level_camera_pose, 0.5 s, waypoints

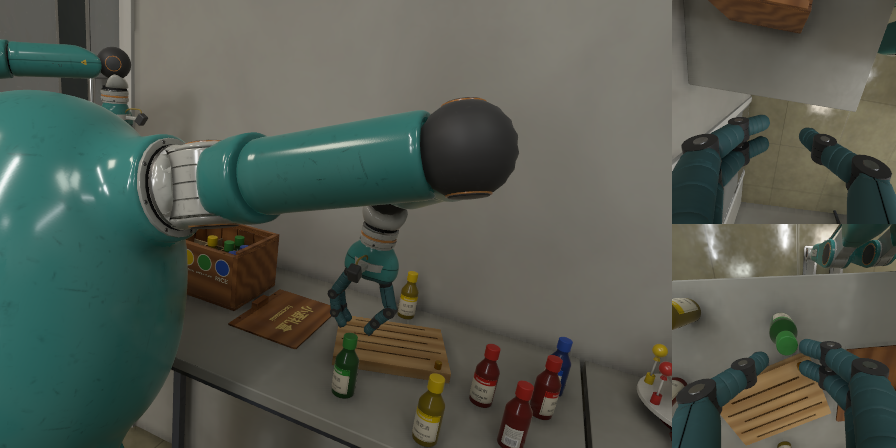R 85 396 743, -8 100 4, -91 -9 41, 28, tips 0 -23 145, 12 22 146, -12 22 147. L -505 271 1168, 1 100 0, -31 0 -95, 28, tips 0 23 145, 12 -22 147, -12 -22 146. Base. Camera 541, 4 29 96, 99 -12 0
R521599436492600504409491541028t500500500i500500500m500500500 L374568542501600500469500405028t500500500i500500500m500500500 B500500500

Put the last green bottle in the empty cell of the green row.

R520607435492600504409491541022t500505499i500497500m500496499 Lt500499500m500501500
